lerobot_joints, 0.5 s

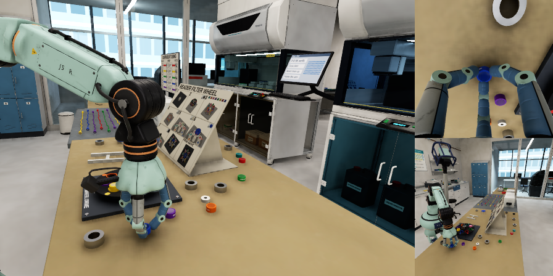R joints 17 47 56 3 67 -108, 609 -184 22, 1 0 -100, -1 100 0, 19, tips 0 -17 146, 16 9 146, -14 8 146. Torso joints 232. Base. Camera 705 -611 328, 5 96 -27, 100 -4 4
{"j1.pos": 16.6, "j2.pos": 47.2, "j3.pos": 56.2, "j4.pos": 3.3, "j5.pos": 66.9, "j6.pos": -108.3, "grip.pos": 13, "thumb_x.pos": 0.0, "thumb_y.pos": -17.4, "thumb_z.pos": 145.8, "index_x.pos": 15.7, "index_y.pos": 9.4, "index_z.pos": 145.8, "middle_x.pos": -14.4, "middle_y.pos": 8.1, "middle_z.pos": 145.7, "t1.pos": 232.0, "forward.pos": 0.0, "left.pos": 0.0, "turn_left.pos": 0.0}

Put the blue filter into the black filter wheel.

{"j1.pos": 11.4, "j2.pos": 36.7, "j3.pos": 69.1, "j4.pos": 2.2, "j5.pos": 64.4, "j6.pos": -100.4, "grip.pos": 3, "thumb_x.pos": 0.0, "thumb_y.pos": -7.7, "thumb_z.pos": 141.1, "index_x.pos": 2.9, "index_y.pos": 1.7, "index_z.pos": 138.9, "middle_x.pos": -2.5, "middle_y.pos": 1.2, "middle_z.pos": 139.8, "t1.pos": 232.1, "forward.pos": 0.0, "left.pos": 0.0, "turn_left.pos": 0.0}
